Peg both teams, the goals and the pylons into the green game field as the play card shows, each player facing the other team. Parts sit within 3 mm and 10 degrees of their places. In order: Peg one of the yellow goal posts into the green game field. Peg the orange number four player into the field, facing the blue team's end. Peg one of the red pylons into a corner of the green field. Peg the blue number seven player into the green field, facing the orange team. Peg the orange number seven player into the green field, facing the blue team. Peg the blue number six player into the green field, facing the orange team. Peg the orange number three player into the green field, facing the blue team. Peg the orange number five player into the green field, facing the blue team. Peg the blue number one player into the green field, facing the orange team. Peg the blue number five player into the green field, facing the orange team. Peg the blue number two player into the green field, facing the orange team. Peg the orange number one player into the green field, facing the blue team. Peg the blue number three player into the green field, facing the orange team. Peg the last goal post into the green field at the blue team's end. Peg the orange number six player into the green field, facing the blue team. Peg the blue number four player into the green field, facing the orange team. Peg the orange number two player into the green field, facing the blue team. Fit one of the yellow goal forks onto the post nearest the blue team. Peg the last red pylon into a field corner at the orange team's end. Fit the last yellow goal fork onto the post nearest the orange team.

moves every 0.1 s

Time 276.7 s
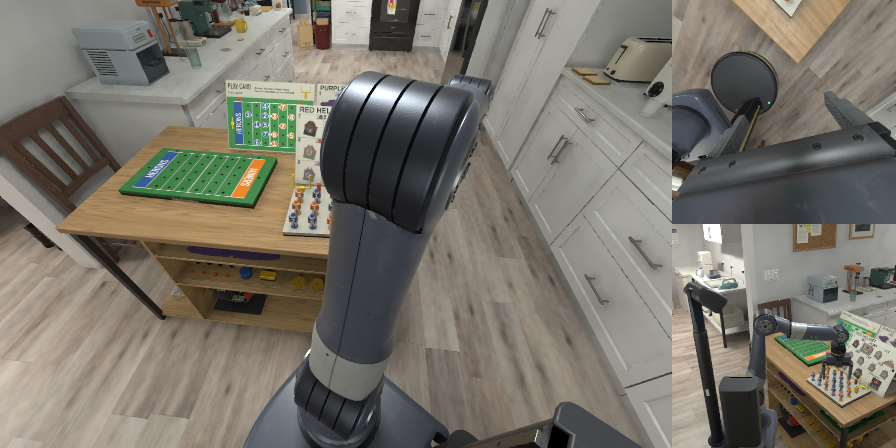C547 R556609362500600499564501577110e514530291 E450547

hold
B501501498
B505505493
B511511486
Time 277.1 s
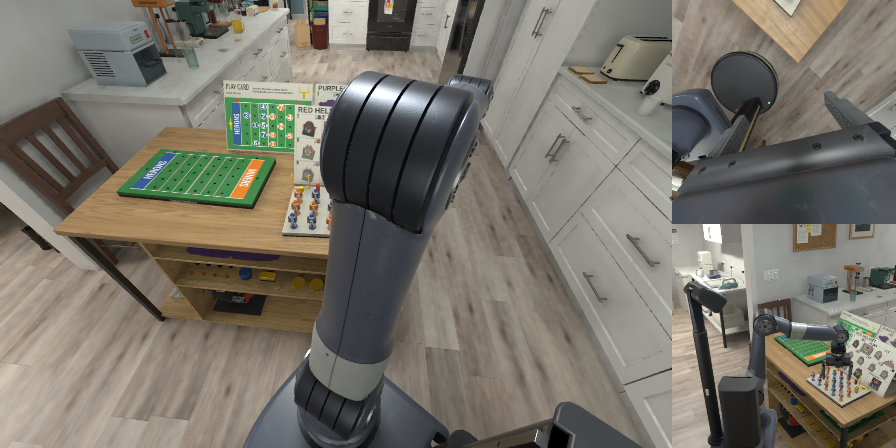C547 R556609362500600499564501577110e514530291 E450547

B517516478
B522520471
B527525464
B531529459
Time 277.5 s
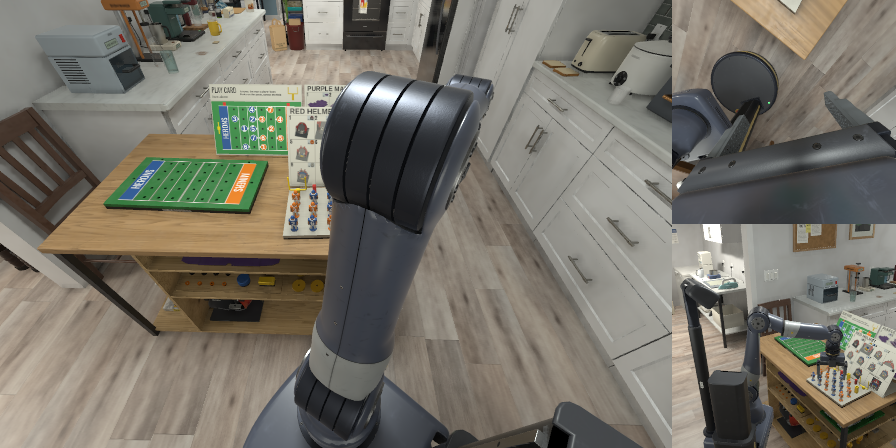C547 R556609362500600499564501577110e516530291 E450547

B536533453
B540536447
B545539442
B547541439
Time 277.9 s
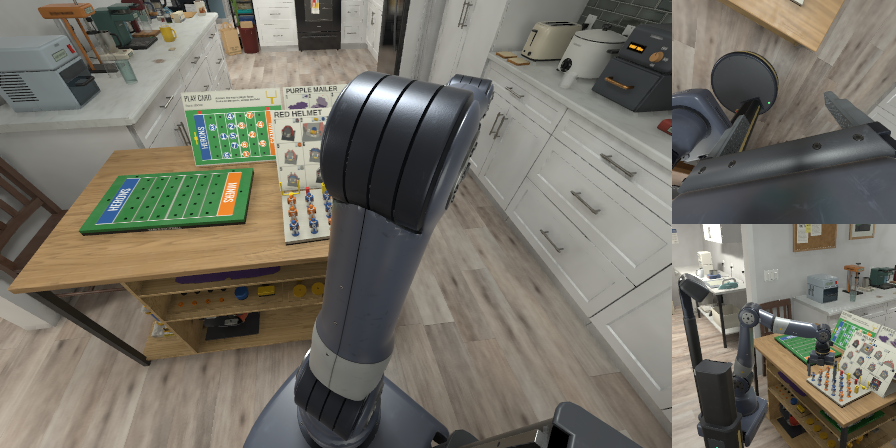C547 R556609362500600499564501577110e517530292 E450547

B550544435
R499500500 B552546433
B554547430
B554547430
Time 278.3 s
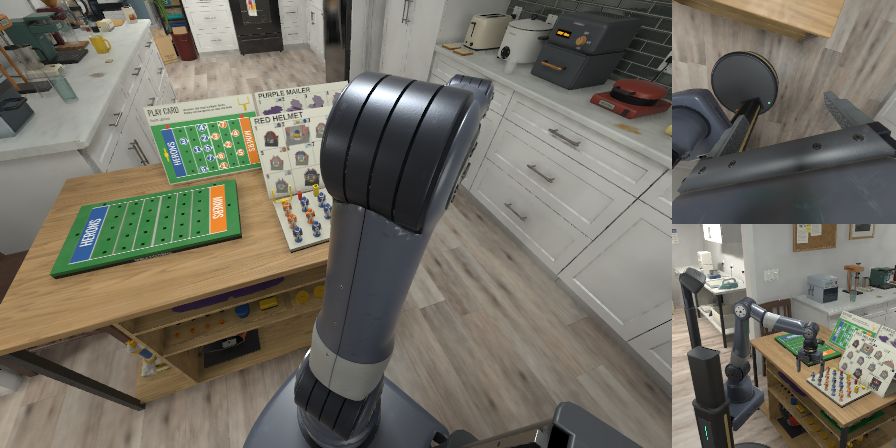C547 R556609362500600499564501577110e517530292 E450547

B555547430
B554547431
B553546432
B552545433
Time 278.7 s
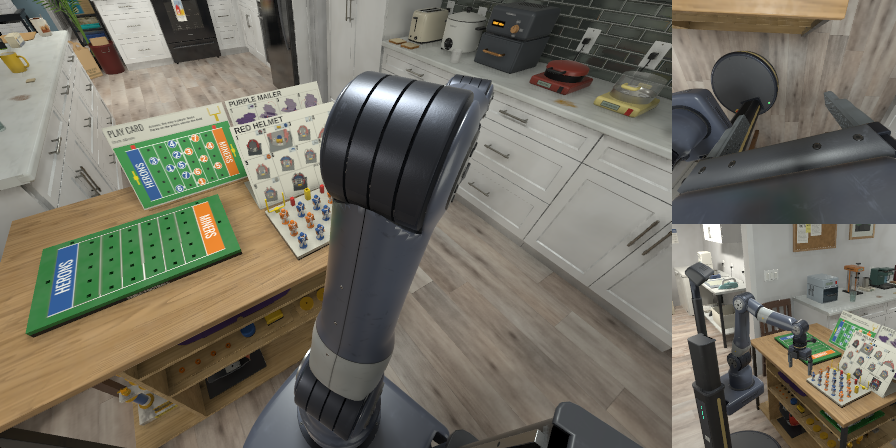C547 R556609362500600499564501577110e517530292 E450547

B549543436
B546541440
B542538444
B540536448
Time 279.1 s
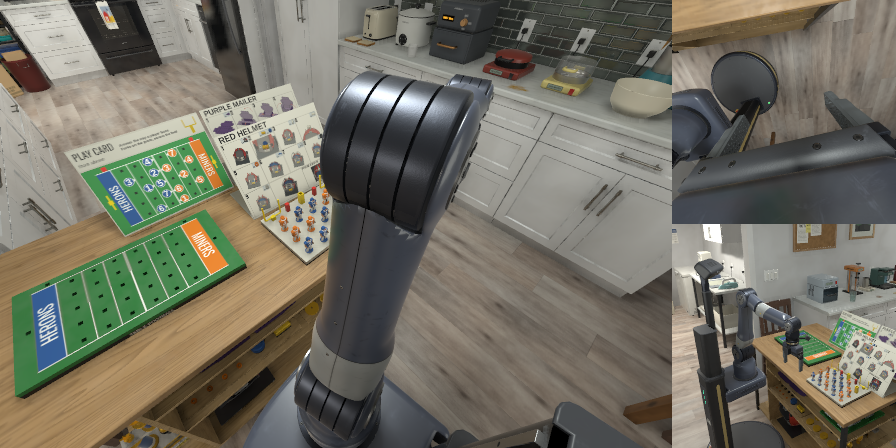C547 R556609362500600499564501577110e517530292 E450547

B535532454
B530528460
B525523466
B520519473
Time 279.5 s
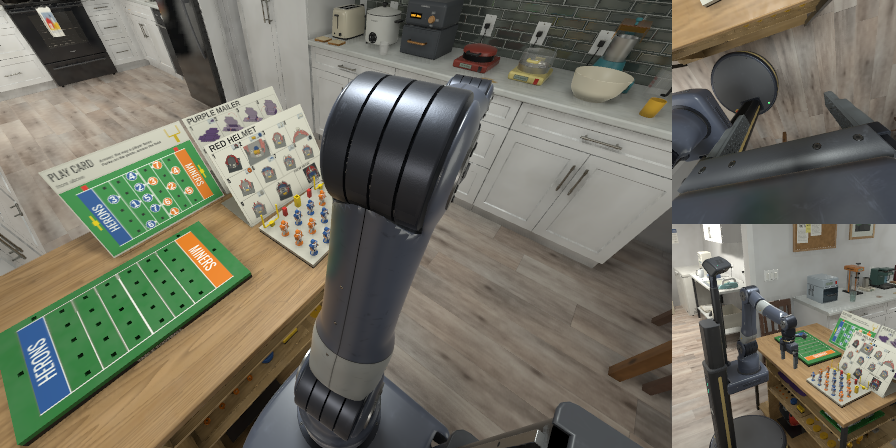C547 R556609362500600499564501577110e516530291 E450547

B515514480
B510509487
hold
hold
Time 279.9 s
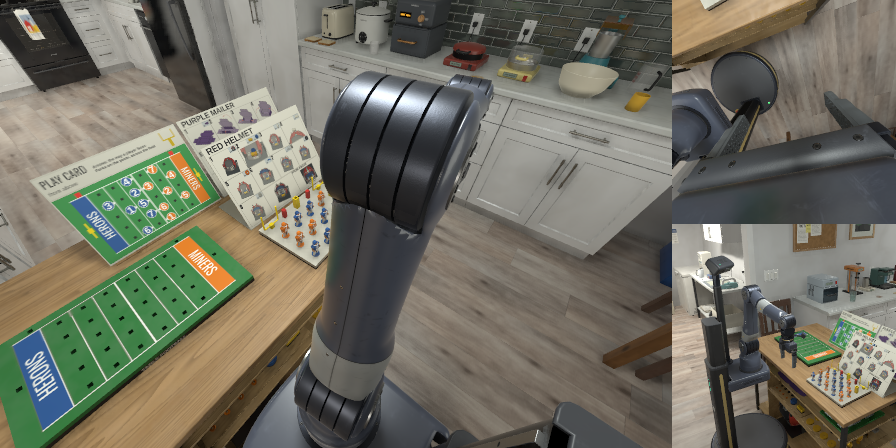C547 R556609362500600499564501577110e515530291 E450547

hold
hold
hold
E507499
E529497
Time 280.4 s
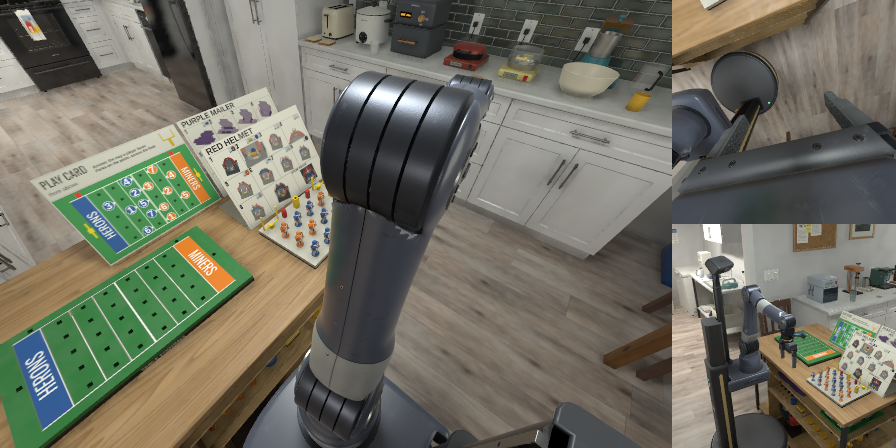C547 R557609362500600499564501577110e515530291 E450547

E561495
E591492
E608491
E606491
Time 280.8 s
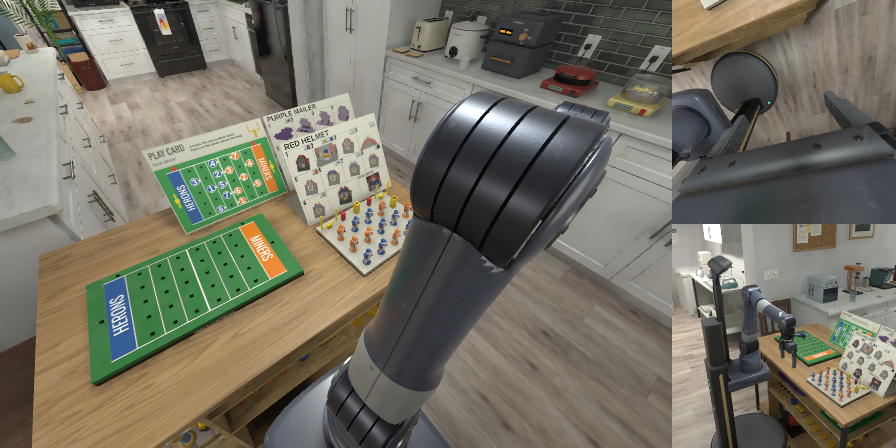C545 R597610338499600499585501553110e534531284 E469545

E585493
hold
hold
hold
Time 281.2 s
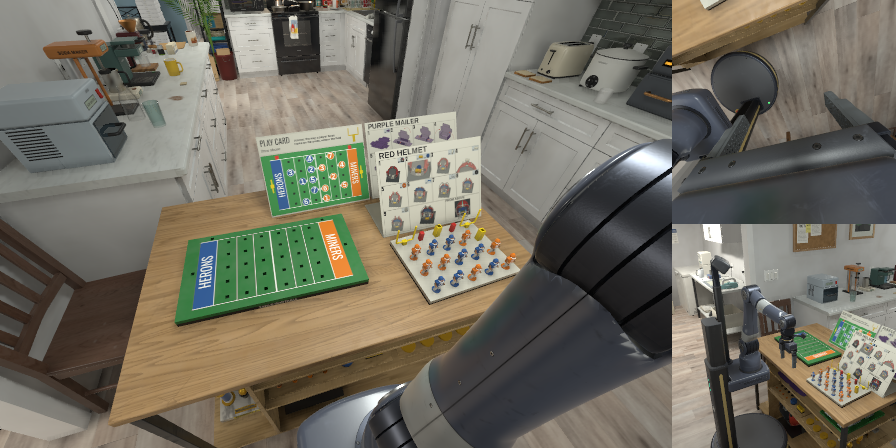C544 R625611306499600499596501526110e550531272 E485544

hold
hold
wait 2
R498503506501499500500
R495508514502499501500
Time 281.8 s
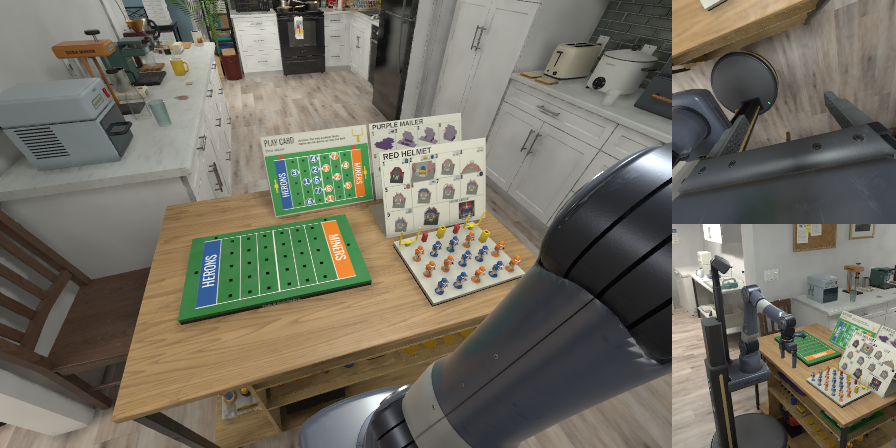C544 R625611305499600500597501526110e550531272 E486544

R491515527504498503500
R488521538506496504500
R486526546508494505500
R484529550510493506500
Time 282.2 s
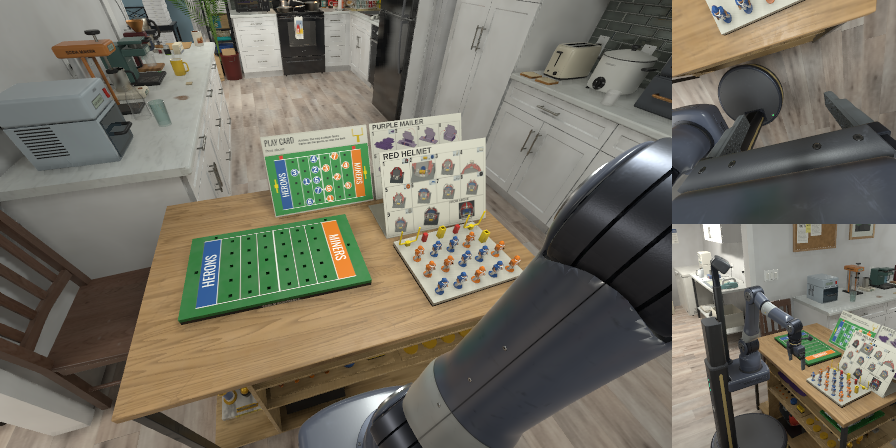C544 R621618318495600506595503530110e555533277 E486544

R484528550511493506500
R483528551512492506500
R483528552513492506500
R483528551514492506500
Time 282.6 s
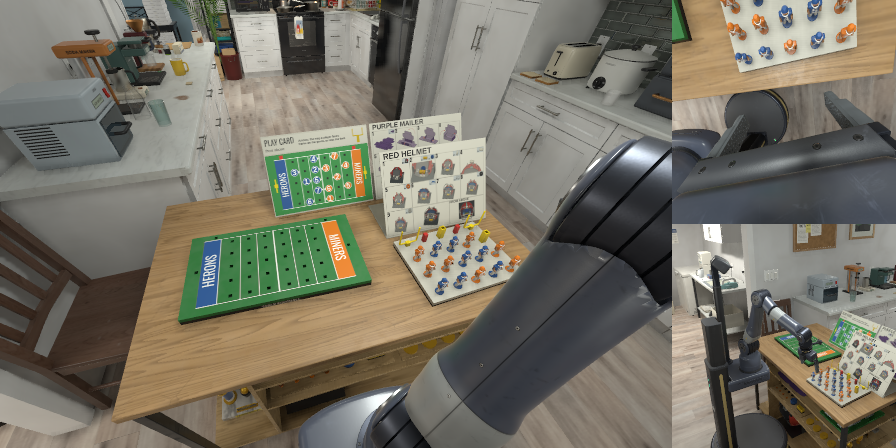C544 R613633343482596523590506543110e562537285 E486544

R484527551514493505500
R484527551514493505500
R484526551513494504500
R485526549512494503500
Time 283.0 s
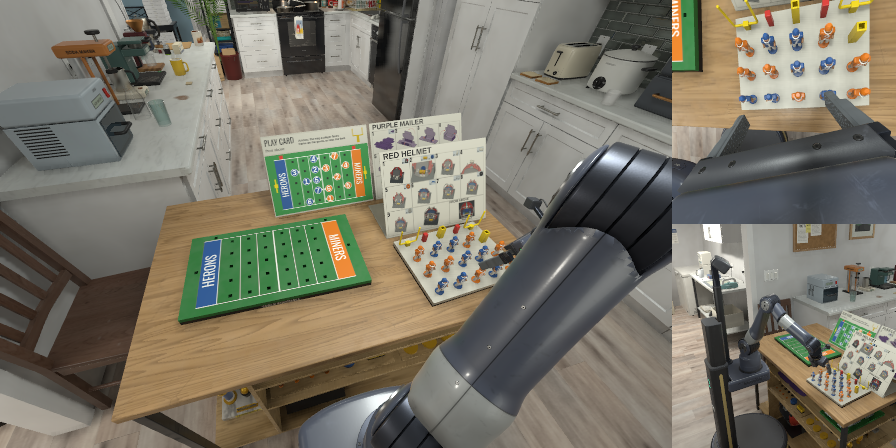C544 R606645365472588538585504553110e570544296 E486544

R487523543510495503500
R489519535508497502500
R492512524506498501500
R496507514
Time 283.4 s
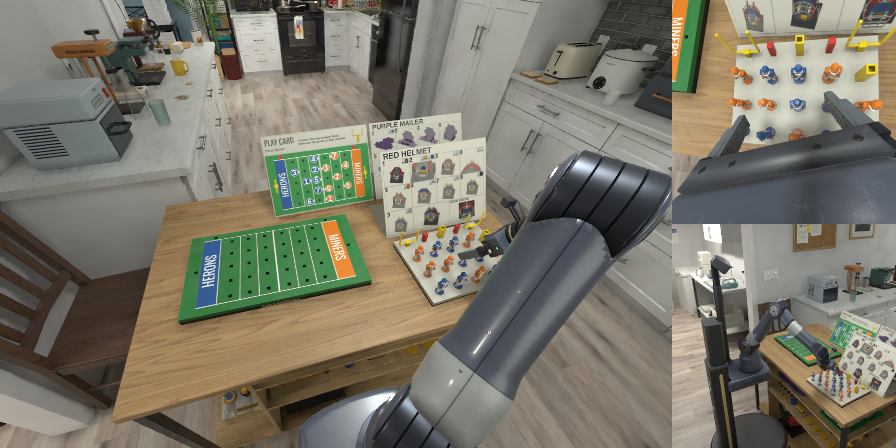C544 R601653380467583546581500558110e574551306 E486544

R498502507
hold
R500500499
hold
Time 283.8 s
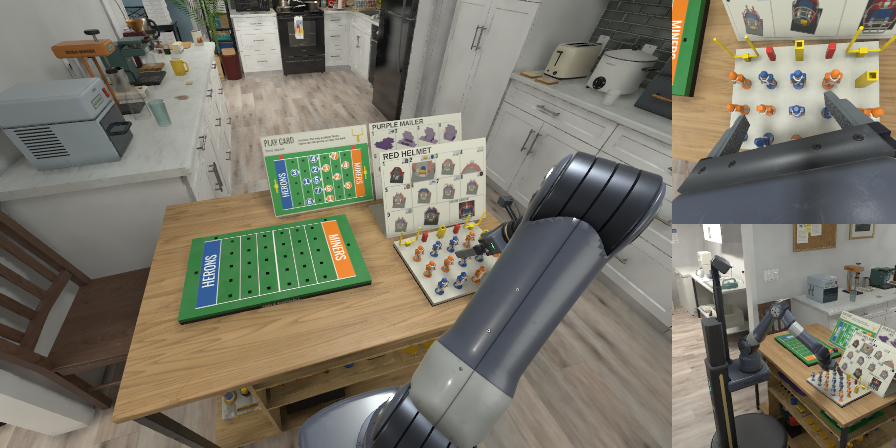C544 R600654382467582546581500558110e574552307 E486544

hold
hold
hold
R500499499
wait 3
R498499506499501500500
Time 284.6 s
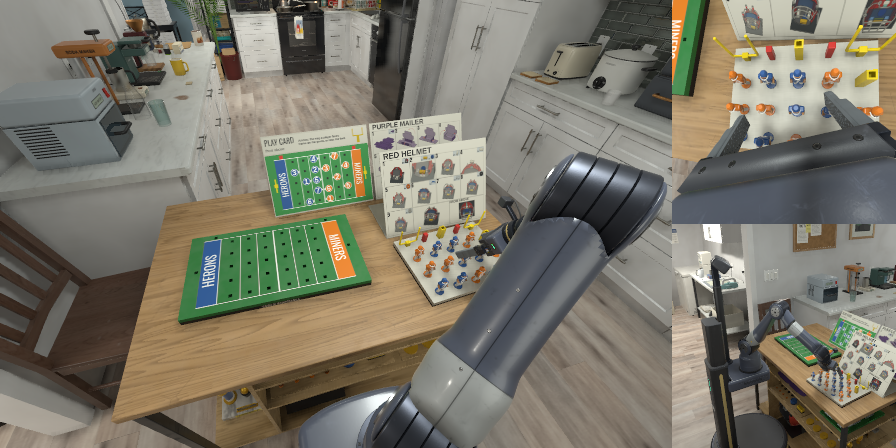C544 R601654382467582546582500558110e574552307 E486544

R495500515496502499500
R492501530491506496500
R490501542487509494500
R488501550483512492500
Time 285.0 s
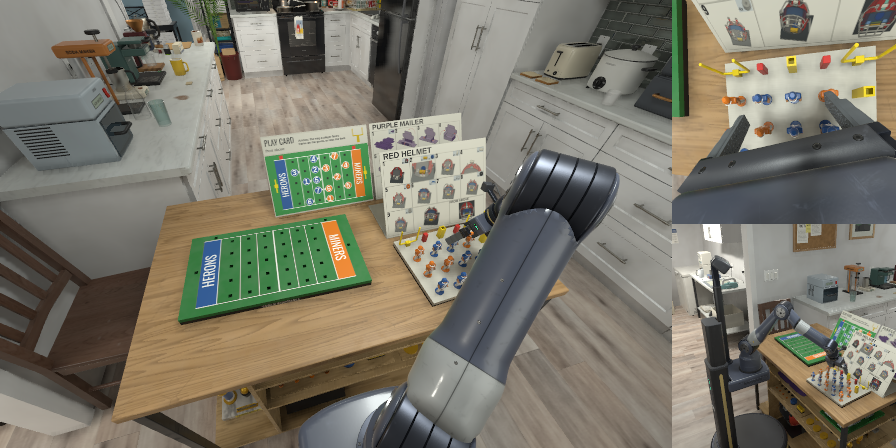C544 R597655396477590536587503549110e570555314 E486544

R488502551481514491460
R489505545485513491460
R491509535489510493460
R495510521494506495500
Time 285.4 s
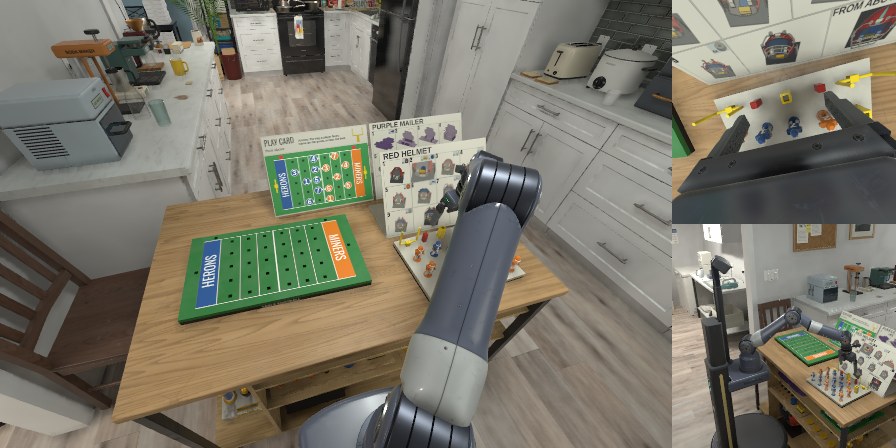C544 R593658414493598518594501534108e565567330 E486544

R498510509497503498500
R499505502499501499460
R500501500500500500460
R500499499501500500460
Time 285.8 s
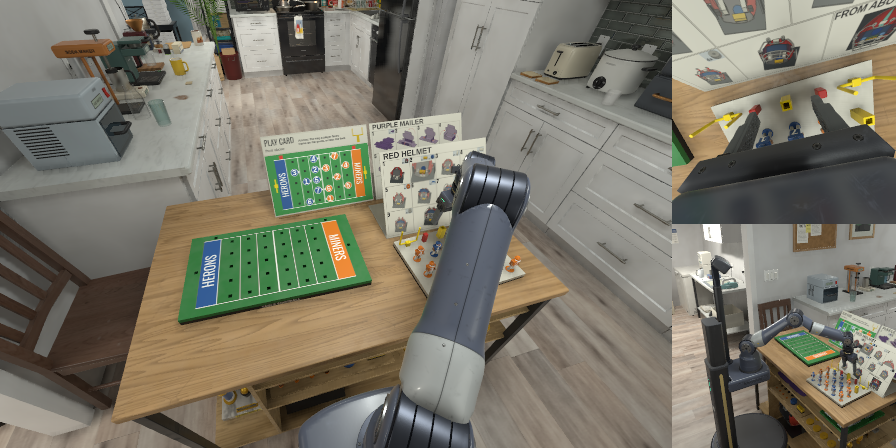C544 R593660415494598516595500533072e564571333 E486544

R500499498500500500462
R500499499500500500500
R500499499
hold
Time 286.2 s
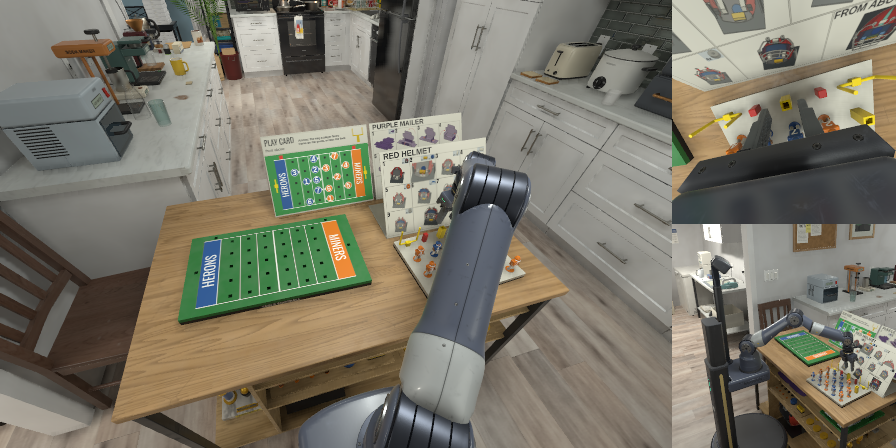C544 R593660415494598516595500532038e564571333 E486544

hold
hold
R500507499
R501516499
R501525499
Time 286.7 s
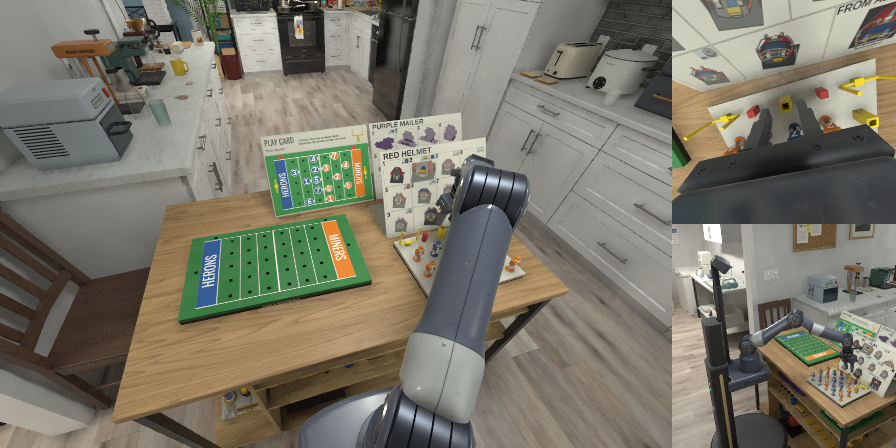C544 R593664415494598516595500532038e564572334 E486544

R500528499
R500523499
R500514499
R500505499
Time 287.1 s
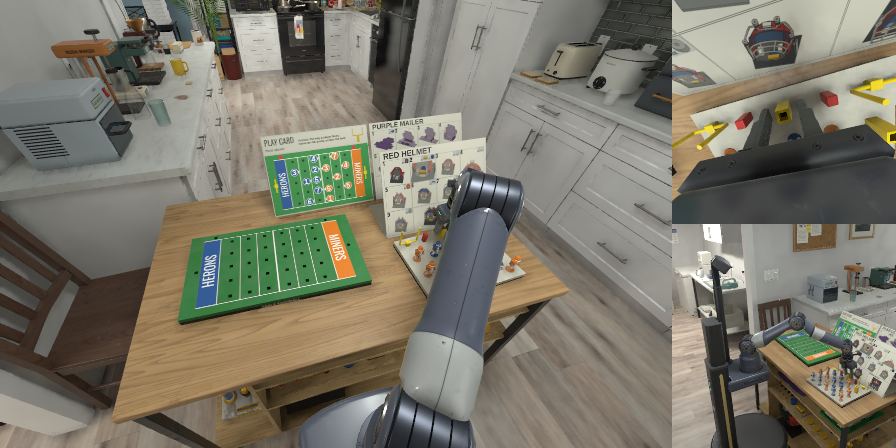C544 R593673415494598516595500533038e566576336 E486544

hold
hold
R500499499500500500462
hold
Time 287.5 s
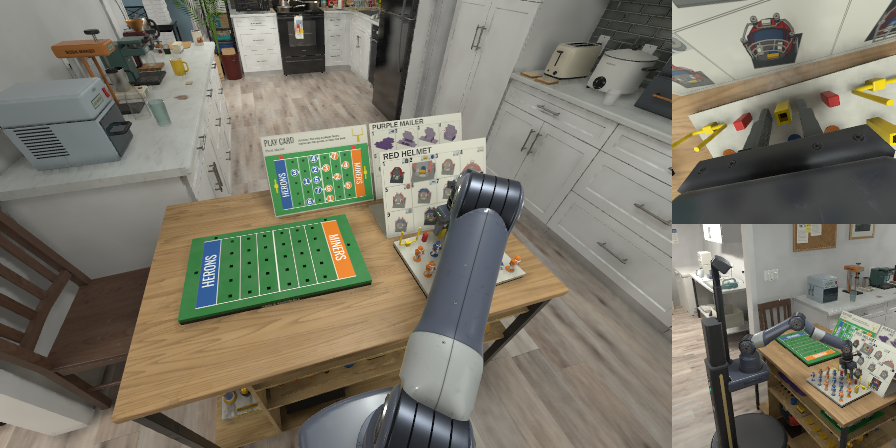C544 R593674415494598516595500533034e566576336 E486544

hold
hold
hold
hold
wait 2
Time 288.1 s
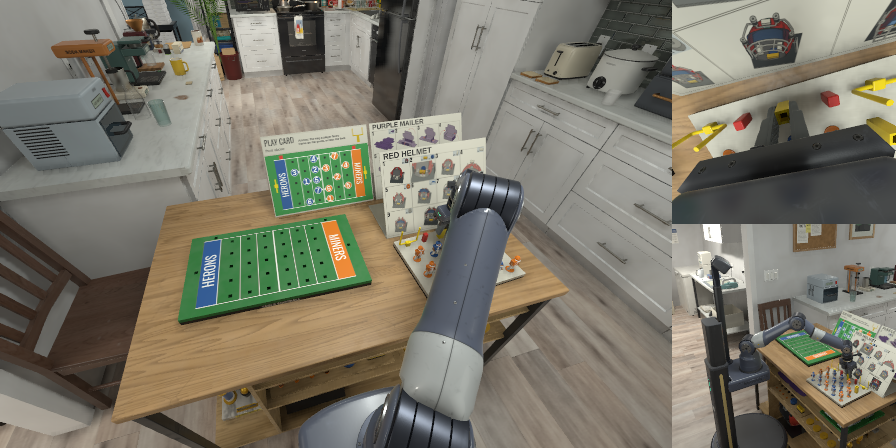C544 R593674415494598516595500533017e566576336 E486544

R499495499
R499490499
R499483499
R500477499
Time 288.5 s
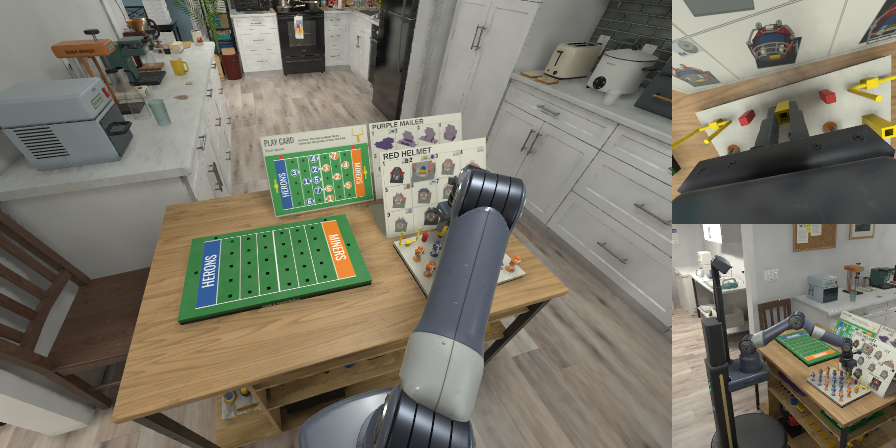C544 R593669415494598516595500532017e565575335 E486544

R499467499
R495461498
R478461496500501500500
R460468493
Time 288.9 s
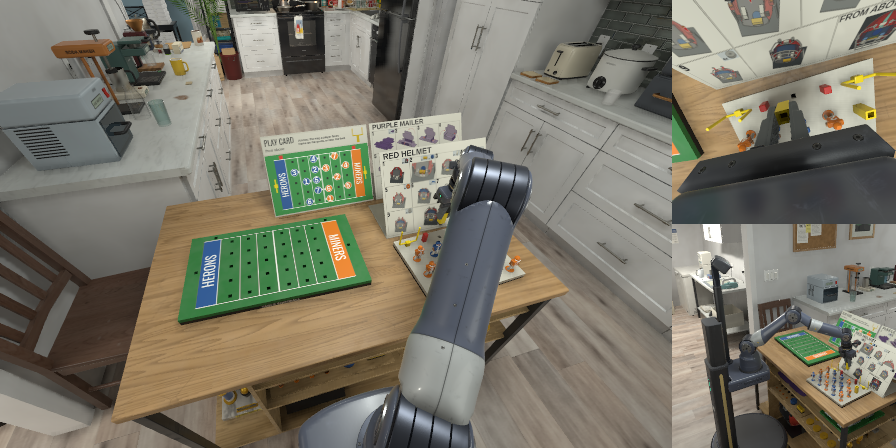C544 R587654414495598517595500532017e561567331 E486544

R445480492500501500500
R437490490500502500500
R436497490500502500500
R436498490500502501500
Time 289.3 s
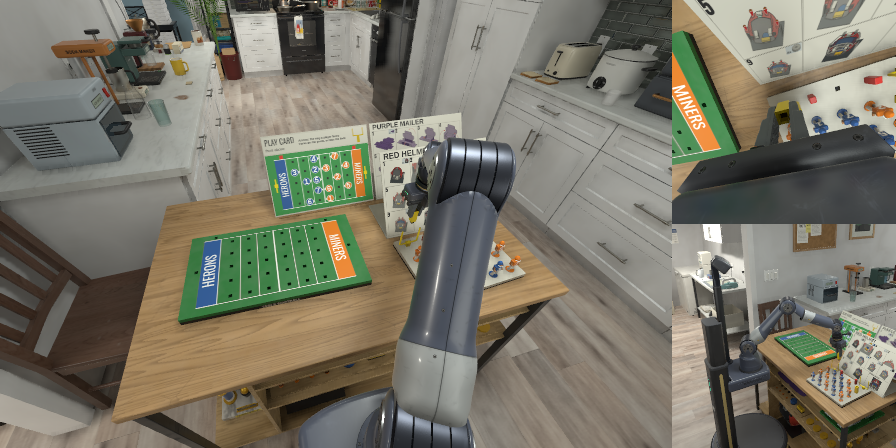C544 R564650411496598517596499529017e548555326 E486544

R436499490500502501500
R435500490500502501500
R435502490500502501500
R437506490499502501500
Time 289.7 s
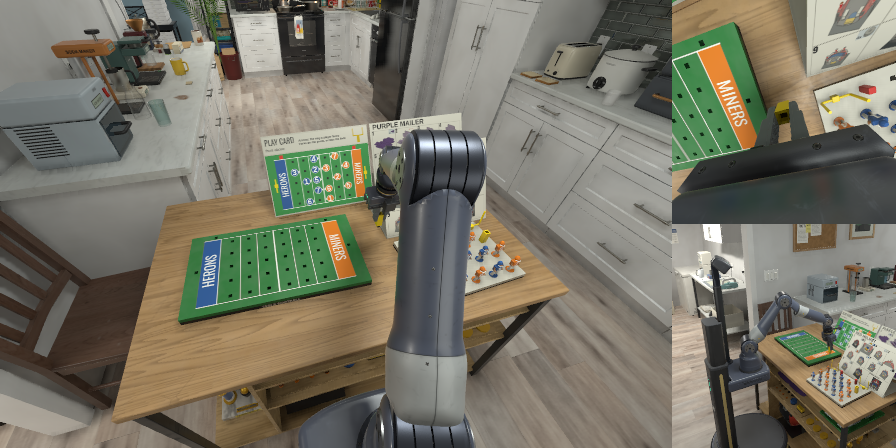C544 R532651406496598517597500526017e535550322 E486544

R440513491500502500500
R447521492
R461527494500501501500
R479528497
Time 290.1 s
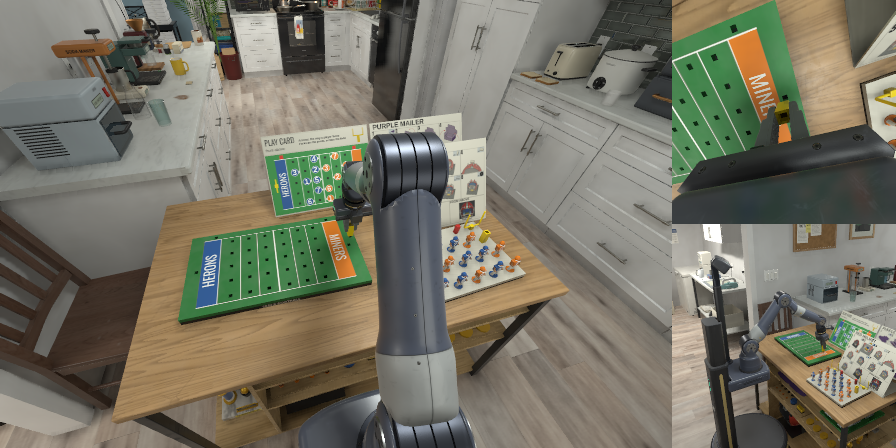C544 R513660403496599517597500524017e525552324 E486544

R492523498
R497514499
R500505499
R501501499
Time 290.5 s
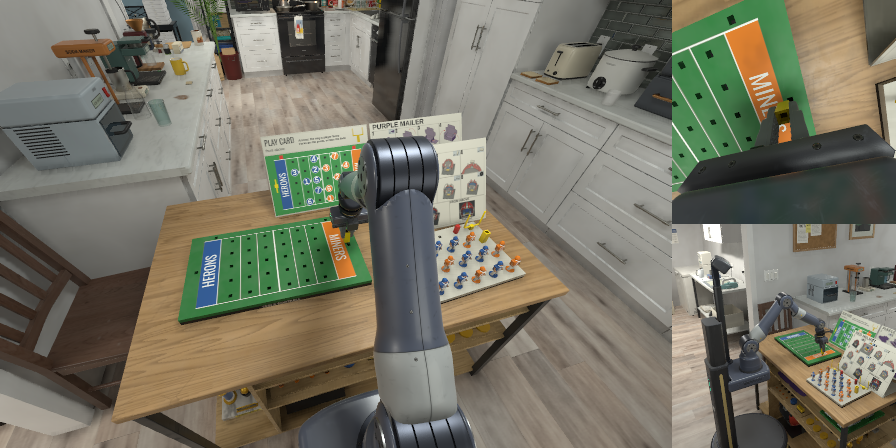C544 R511666403496598517597500524017e524555327 E486544

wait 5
R501499500
hold
R501499499
hold
hold
R504502501
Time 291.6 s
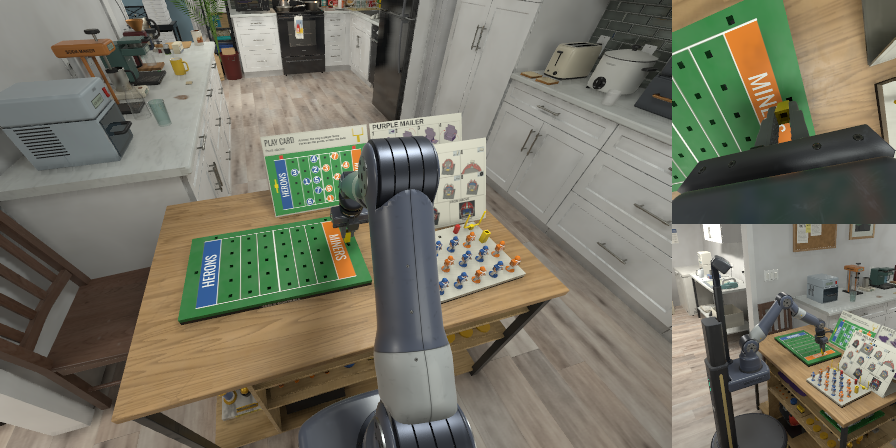C544 R511666403496598517597500524017e524555327 E486544

R507504502501499500500
R506505502
R502505500
R500505500
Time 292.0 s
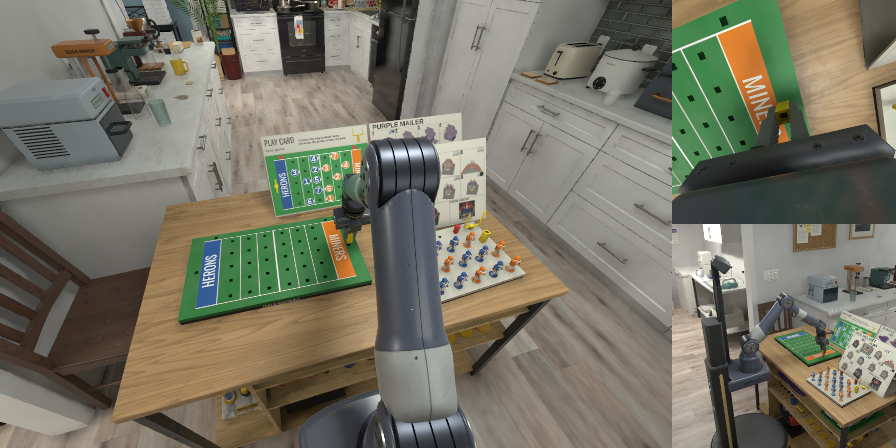C544 R513668404495598517597500525017e525556328 E486544

R500506499
R500506499
R500506499
R500506499
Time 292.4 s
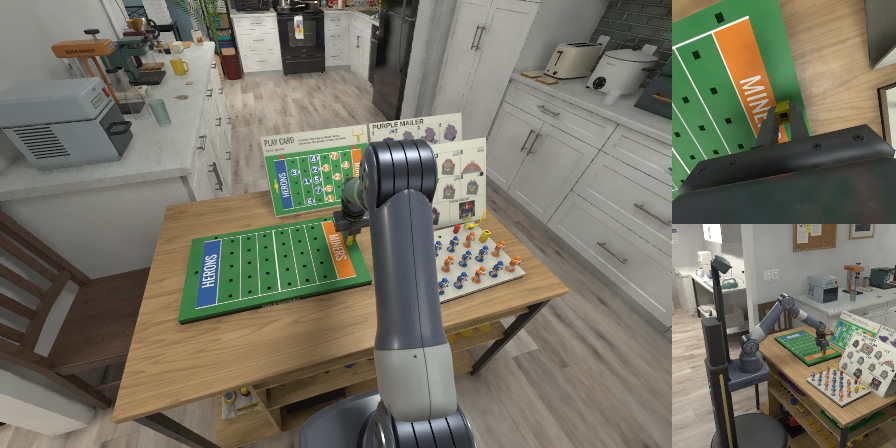C544 R513671404495598518597500525017e524558329 E486544

R500505499
hold
hold
R501501499500500500516
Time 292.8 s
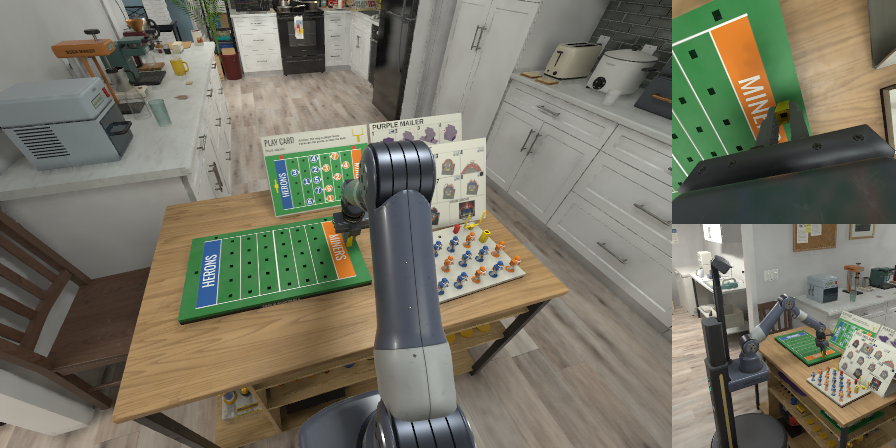C544 R513672404496598518597500525017e524558330 E486544

hold
hold
hold
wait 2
R500493500
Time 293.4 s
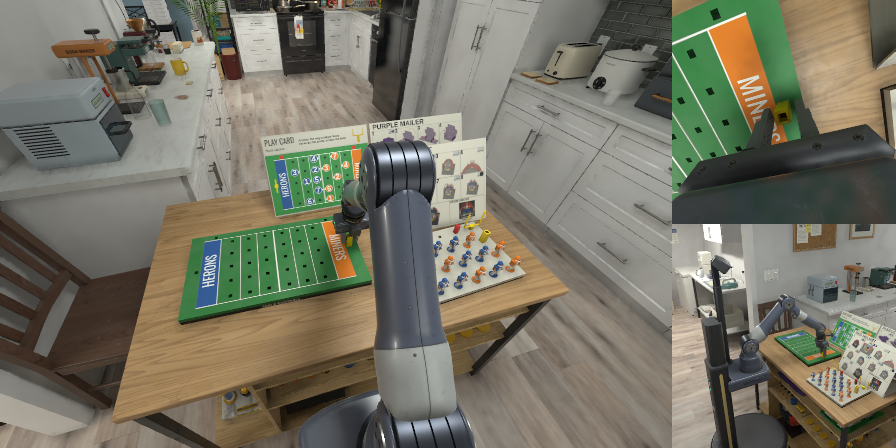C544 R513673404496598517597500525033e524558330 E486544

R500486499
R502476499
R506468497
R520467494500499500500
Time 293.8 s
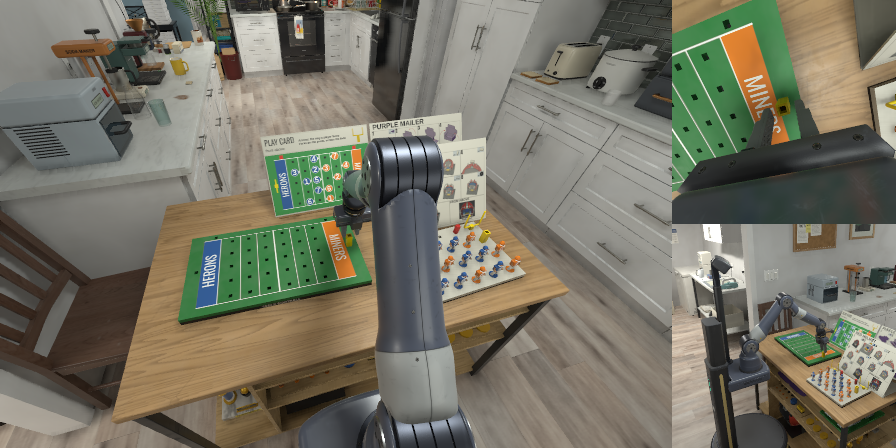C544 R514663404496598518597500525033e525554326 E486544

R536473490500498500511
R548483487500498500500
R553491485500498500500
R555496484500498500500
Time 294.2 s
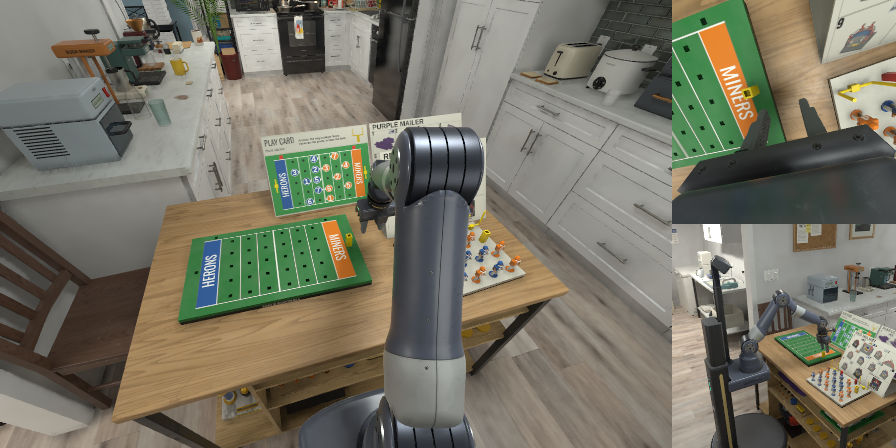C544 R530656400495598518596500527044e534548319 E486544

R554499485500497499500
R555500485499497499500
R553500486
R547500487500499500500
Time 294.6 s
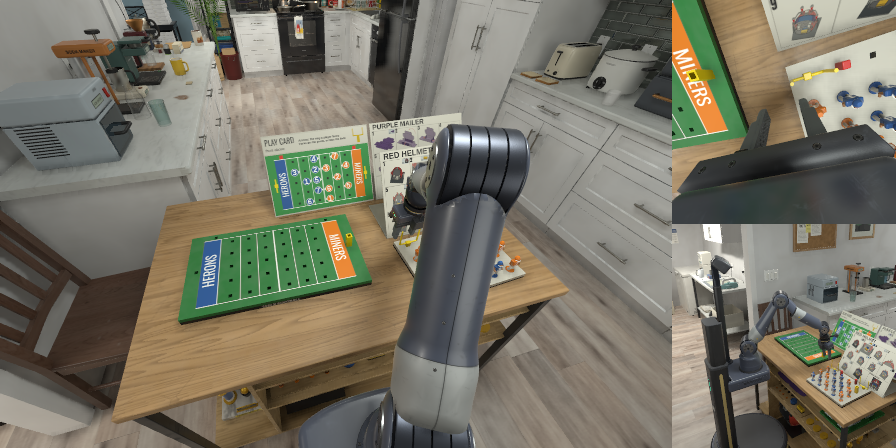C544 R556655393494598517595500531044e544547316 E486544

R538502489500499500500
R525504493500499499500
R515504496
R506502498
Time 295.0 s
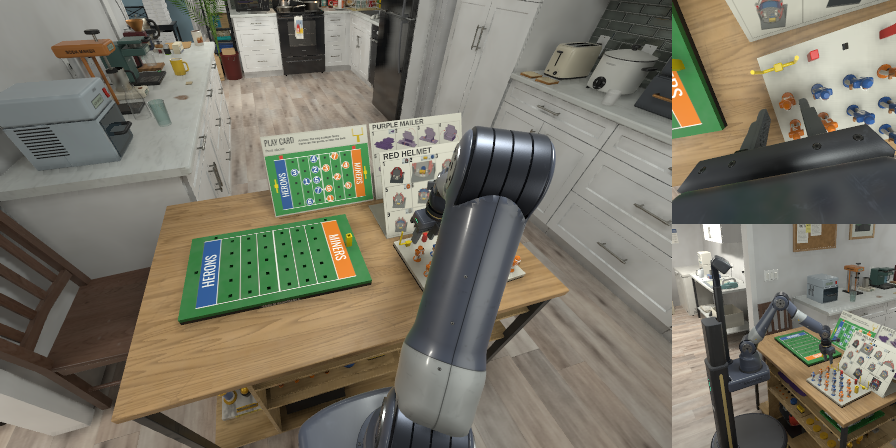C544 R568657390494598517595500532044e550547315 E486544

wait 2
R500499499
hold
R500504499
R500512500
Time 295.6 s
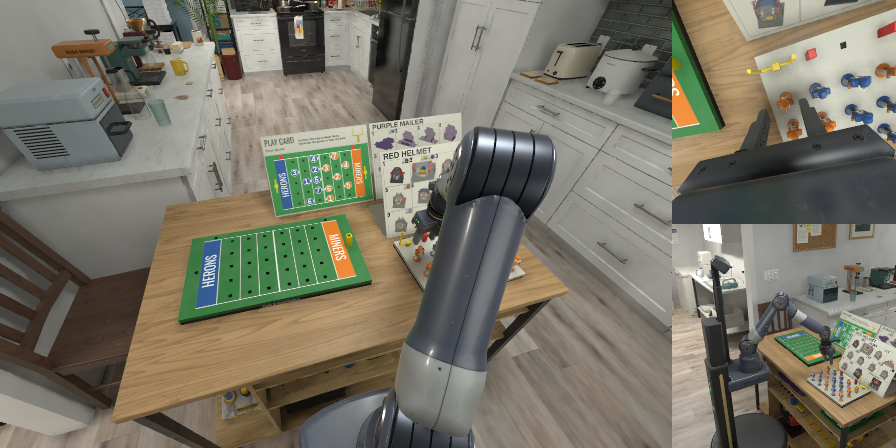C544 R568657390495598517595500532044e550547316 E486544

R500522500
R500529500
R500527500
R500519499
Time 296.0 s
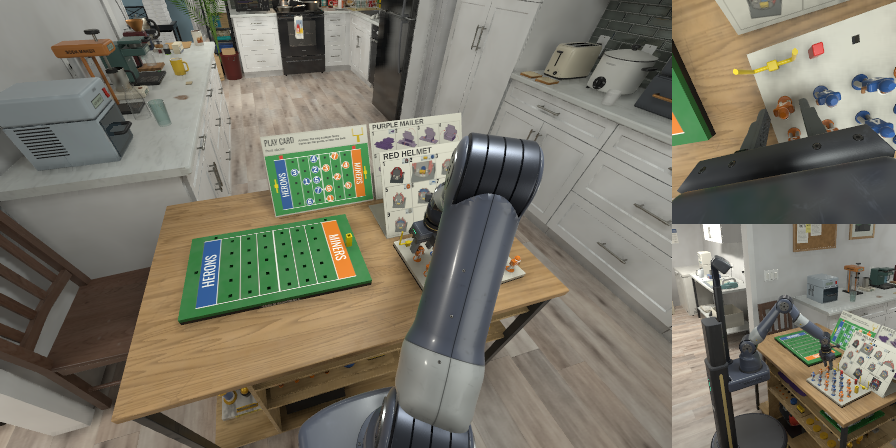C544 R568668390494598517595500532044e552552321 E486544

R500510499
R500503499500500500500
hold
R500499499500500500460
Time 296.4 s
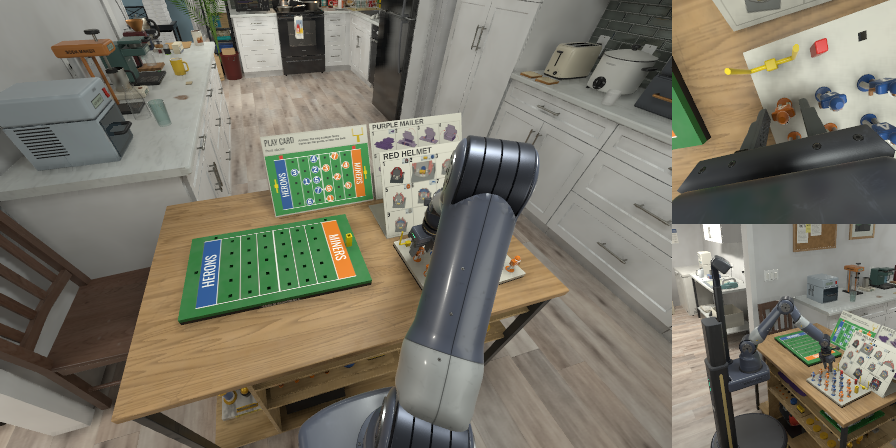C544 R568671390494598517595500532044e552553322 E486544

R500499499500500500460
R500499499500500500461
hold
hold
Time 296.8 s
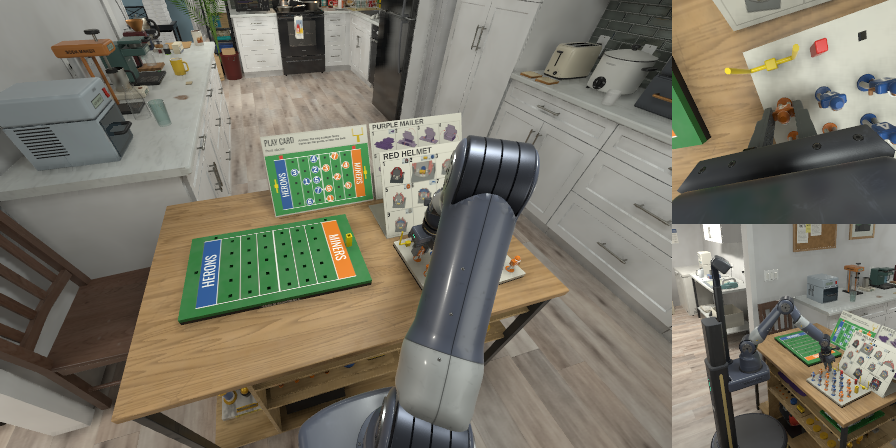C544 R568671390494598516595500532029e552553322 E486544

hold
R500497500
R500492500
R500485499
R499479499
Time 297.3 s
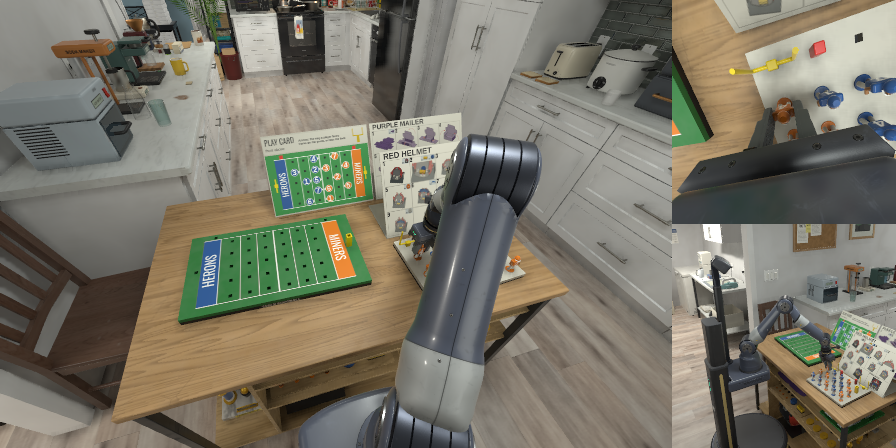C544 R568668390494598516595500532029e552552321 E486544

R496471500499504500500
R490466502499509500500
R477466505498515501500
R463470508498520501500
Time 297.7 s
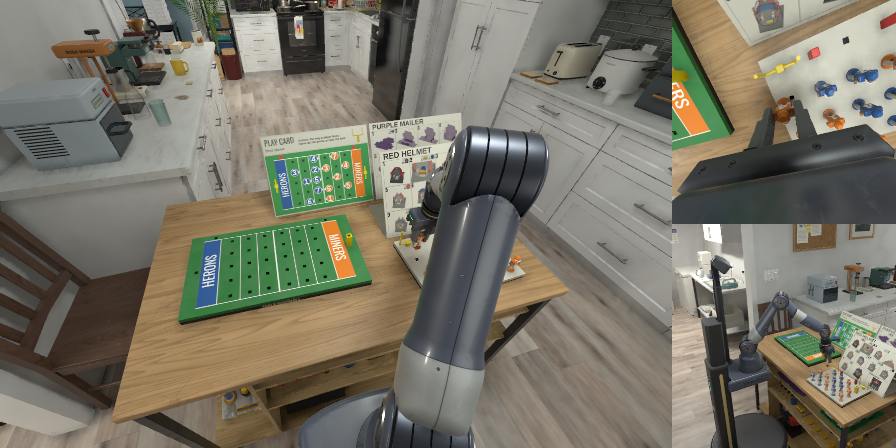C544 R563655391496599515598501520029e547546315 E486544

R452477511498525501500
R447485513498528501500
R445491514498530501500
R444496513498531500500
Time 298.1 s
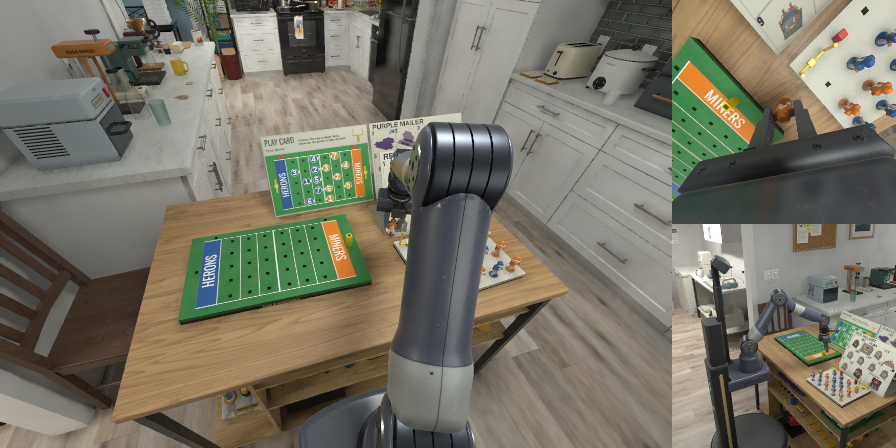C544 R542647396502599513598501480029e536545316 E486544

R444498513499532500500
R445499513500532500500
R446500513500532500500
R444501514500532500500
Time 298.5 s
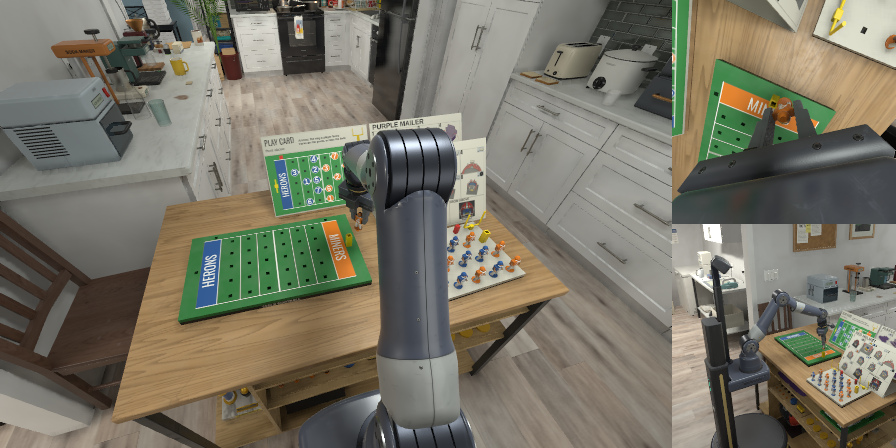C544 R517647402509599509578499437029e524550322 E486544

R445503514501531499500
R446507513502529499500
R449515512502526499500
R456522510502523499500
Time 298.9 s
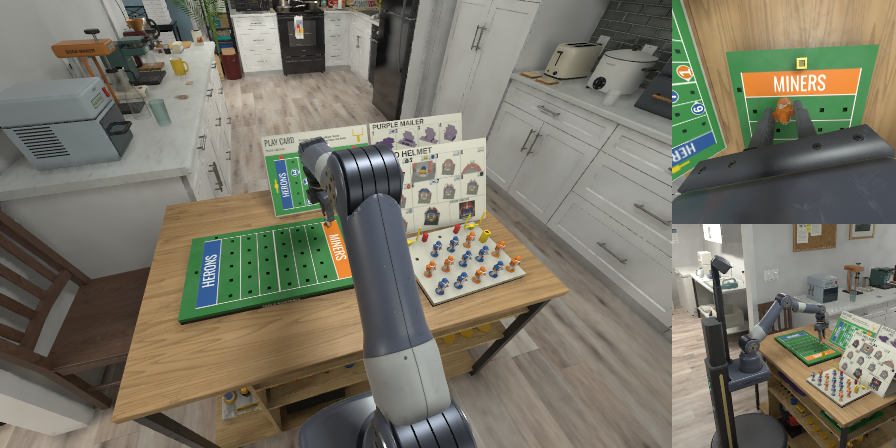C544 R497650408514599506548499412029e511561330 E486544

R470526507502518499500
R484526504501512500500
R494520502501507500500
R499513500
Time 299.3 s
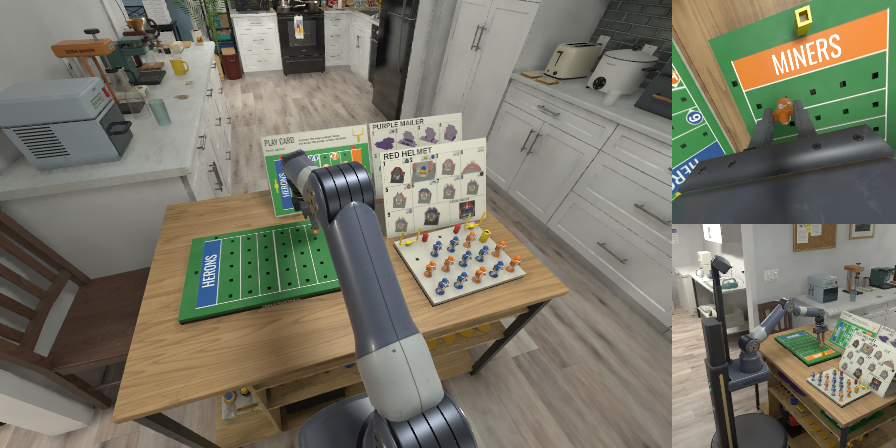C544 R485661410517599504526499403029e505571335 E486544

R501505499
R501501499
hold
hold
R501504499499500500500
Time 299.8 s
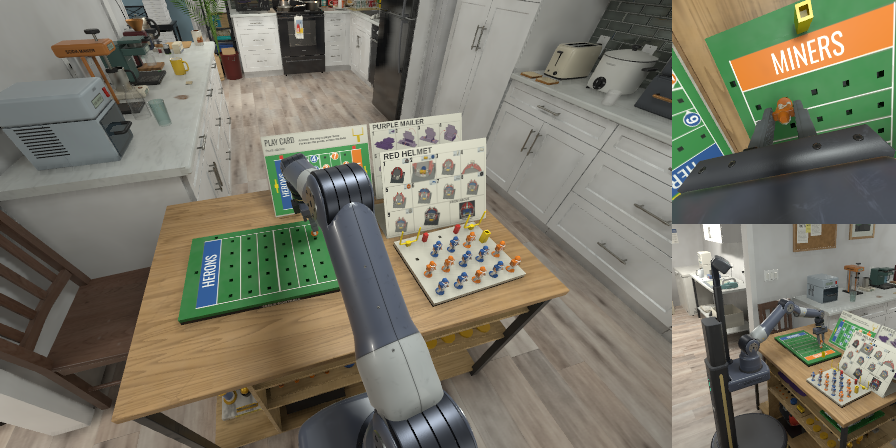C544 R485663410517598505525500403029e504571335 E486544

R502507499499500499500
R502508500
R500507500
R500507499
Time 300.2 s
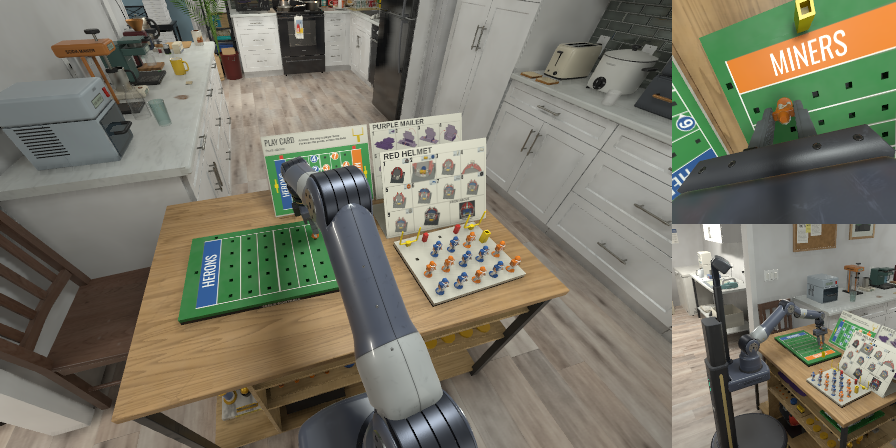C544 R485666410518598504525499403029e504573336 E486544

R501507499
R501506500
R501505500
R500502499
